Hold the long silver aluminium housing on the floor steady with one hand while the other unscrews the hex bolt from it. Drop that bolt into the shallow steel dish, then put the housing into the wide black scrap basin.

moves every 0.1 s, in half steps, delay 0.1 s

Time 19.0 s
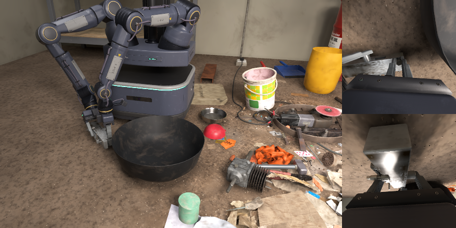C527 R415670514538577448581500559081e361554541 L429664499501600501547500412015e460535514

L498498496498394500500
L498498494498392500500
L500498494498392500500
L500498494498392500500
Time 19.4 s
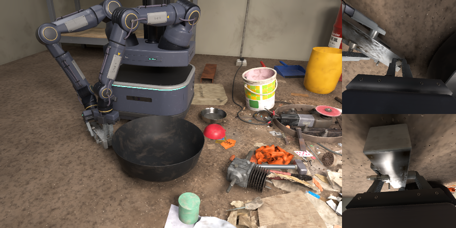C527 R415670514538576448581500559081e361554541 L428664499500600501596500473015e455534519

L502498494498394500500
L502498494498390500500
R500502502 L502496494498392498500
L504496494498394498500
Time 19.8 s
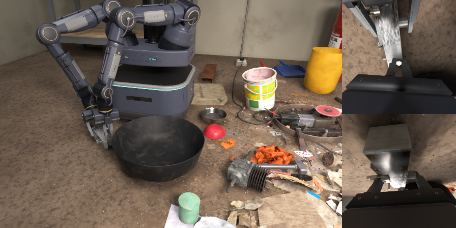C527 R415670514538576448581500559081e361554541 L428664499499600501586500550015e451534524

L504494494498392498500
L504494496498390498500
L504492496498392498500
L504492496498390498500
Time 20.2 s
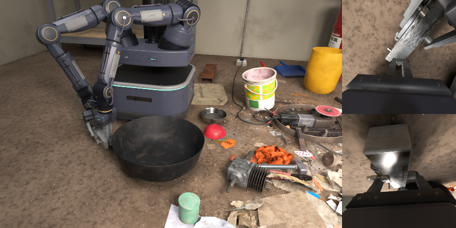C527 R415670514539576448580500560081e361554541 L428664499500600501514499599015e447536531

L502490496498392498500
L502490498498394500500
L502490498500416500500
L502492498500458500500
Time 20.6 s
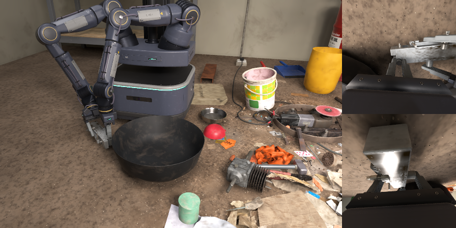C527 R415670514539576448580500560081e360554542 L428663498499600500449500586015e444537536

hold
hold
L500492498500500498511
hold
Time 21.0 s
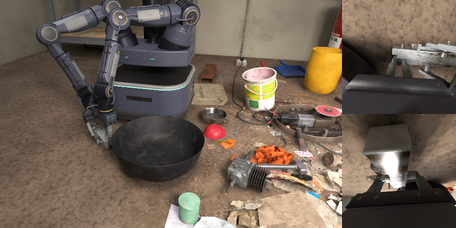C527 R415670514539576448580500560081e360554542 L428663498500600500439500579015e444538537

hold
L502492500
hold
hold
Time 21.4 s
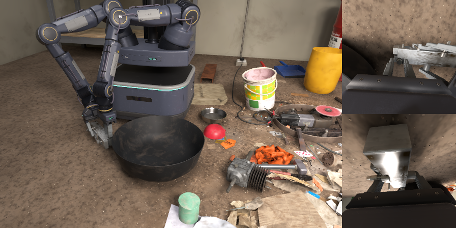C527 R415670514539576448580500560081e361554542 L428662498500600500439500579026e444537537

L500500500500508500500
L500500500500546500500
L500500500500586500500
L500498500500602500500
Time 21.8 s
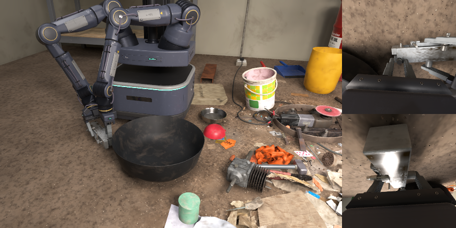C527 R415670514539576448580500560081e361554542 L428663498500600500459500591026e444537536

L500498500500608502500
L500500500500606500500
L500500500500608500500
L500498500500606500500
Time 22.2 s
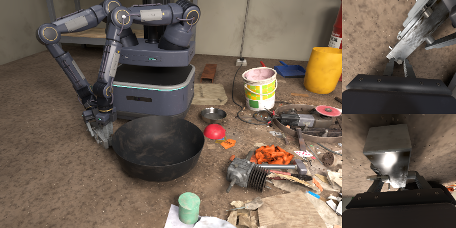C527 R415670514539576448580500560081e361554542 L428663498500600500537500593026e447535530

L500498500502606500500
L500500502502608500500
L500500500500608500500
L500498500500608500500
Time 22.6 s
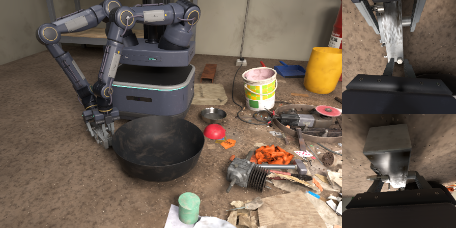C527 R415670514539576448580500560081e361554542 L428663498500600500593500537026e451534524

L500498500500606500500
L502500500500608500500
L500500500500606500500
L500500500500608500500
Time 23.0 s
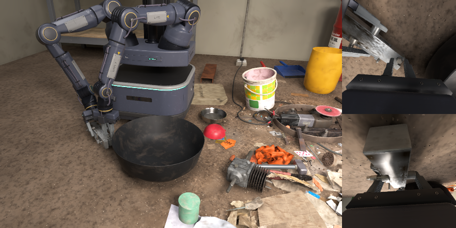C527 R415670514539576448580500560081e361554542 L429663498500600500591500459026e455533519

L500498500500606500500
L502498500500604500500
L502500500500606500500
L500500500500606500500
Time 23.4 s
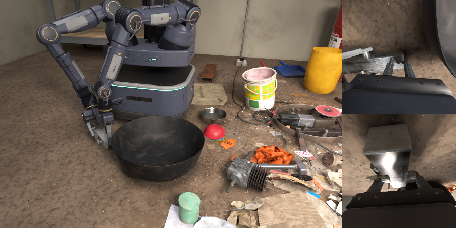C527 R415670514539576448580500560081e361554542 L429663498500600500525500403026e460534513

L500500500500608500500
L500500500500606500500
L500500500500606500500
L500500500500608500500
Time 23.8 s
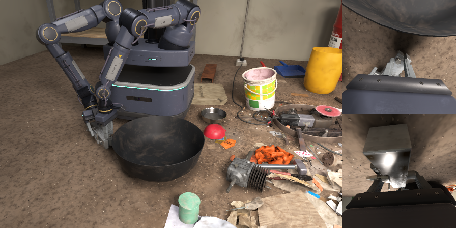C527 R415670514539576448580500560081e361554542 L428663498500600500455500411026e464536509

L500500500500606500500
L500498500500606500500
L500498502500598500500
L502500502500562500500
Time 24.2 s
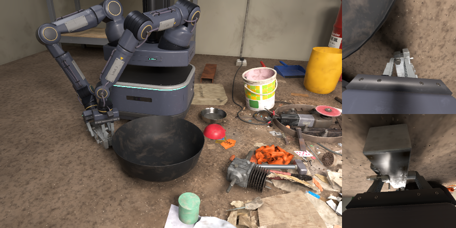C527 R415670514539576448580500560081e361554542 L428663498500600500402500478026e471539504

L502500500500522500500
hold
L500498500500498500473
hold
